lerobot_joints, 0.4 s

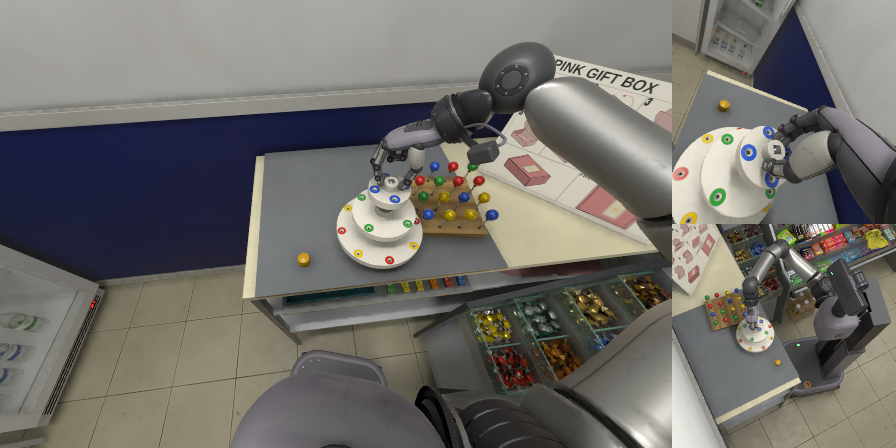R joints 114 51 89 104 -51 -70 -16, 426 -39 208, -16 6 -99, 30 96 1, 22, tips 12 20 104, 20 55 106, 6 55 105, -8 36 46. Torso joints 712. Base. Head 9 56. Camera 121 10 512, 55 9 -83, 16 -99 0
{"j1.pos": 114.0, "j2.pos": 51.4, "j3.pos": 88.6, "j4.pos": 104.1, "j5.pos": -51.2, "j6.pos": -69.5, "j7.pos": -16.3, "grip.pos": 28, "thumb_x.pos": 11.8, "thumb_y.pos": 20.0, "thumb_z.pos": 104.5, "index_x.pos": 20.1, "index_y.pos": 54.6, "index_z.pos": 105.6, "middle_x.pos": 5.9, "middle_y.pos": 55.4, "middle_z.pos": 105.3, "ring_x.pos": -8.3, "ring_y.pos": 36.5, "ring_z.pos": 46.4, "t1.pos": 712.1, "forward.pos": 0.0, "left.pos": 0.0, "turn_left.pos": 0.0, "pan.pos": 9.2, "tilt.pos": 56.3}

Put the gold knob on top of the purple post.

{"j1.pos": 118.5, "j2.pos": 46.6, "j3.pos": 86.7, "j4.pos": 111.2, "j5.pos": -55.9, "j6.pos": -62.5, "j7.pos": -4.9, "grip.pos": 49, "thumb_x.pos": 12.6, "thumb_y.pos": 12.1, "thumb_z.pos": 104.5, "index_x.pos": 20.1, "index_y.pos": 65.6, "index_z.pos": 105.6, "middle_x.pos": 5.9, "middle_y.pos": 65.6, "middle_z.pos": 105.1, "ring_x.pos": -8.3, "ring_y.pos": 34.5, "ring_z.pos": 51.4, "t1.pos": 712.1, "forward.pos": -0.1, "left.pos": 0.2, "turn_left.pos": 0.0, "pan.pos": 9.2, "tilt.pos": 56.3}
